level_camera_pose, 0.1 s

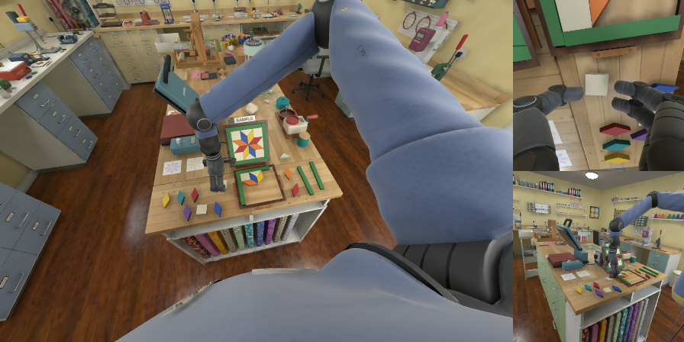R -168 676 451, 0 100 0, 2 0 -100, 45, tips 0 -35 159, 15 33 160, -15 33 160. Base. Head -12 52. Camera 719, 0 80 60, 100 0 0
R458669363500600500502500400045t500500500i500500500m500500500 B500500500 E500500

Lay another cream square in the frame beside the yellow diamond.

R458670363500600500503500400046
